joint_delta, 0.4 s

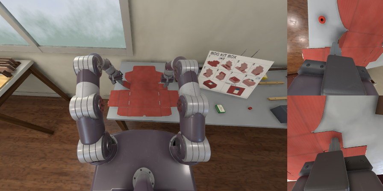R joints 0 56 9 68 0 46 1, 569 -186 15, 0 -1 -100, -1 -100 1, 0. L joints 8 48 12 74 26 46 -25, 565 187 58, 9 -32 -94, 0 -95 32, 0. Torso joints 704. Base. Head 0 57. Camera 9 5 717, 55 0 -84, 0 -100 0

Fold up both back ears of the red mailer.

R523480501513505509475500 L404506503499521477573500
